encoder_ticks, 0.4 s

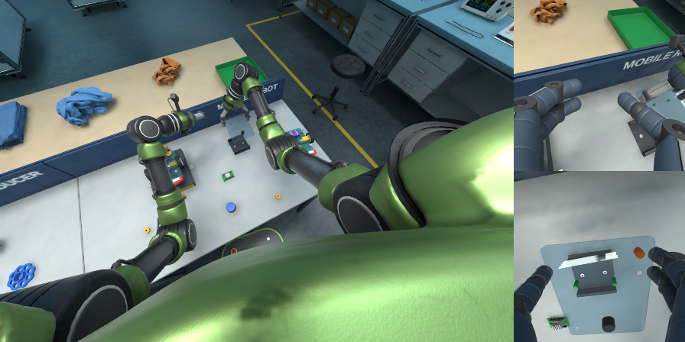R joints -3 41 66 42 -104 100, 690 -116 972, 0 0 -100, 8 -100 0, 107, tips 0 -63 146, 12 61 147, -12 62 147. L joints -6 15 117 47 -85 77, 654 63 1110, 78 -21 -58, -26 -97 0, 40, tips 0 29 145, 12 -28 147, -12 -28 146. Torso joints 649. Base. Camera 93 -20 1633, 41 -14 -90, -33 -94 0
2012,2511,2804,2521,869,3185,107,0,-63,146,12,61,147,-12,62,147,1981,2224,3376,2587,1078,2927,40,0,29,145,12,-28,147,-12,-28,146,649,0,0,2048

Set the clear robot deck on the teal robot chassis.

2020,2538,2798,2524,856,3203,92,0,-32,147,12,35,149,-12,37,149,1981,2224,3376,2587,1078,2927,40,0,29,145,12,-28,147,-12,-28,146,649,0,0,2048
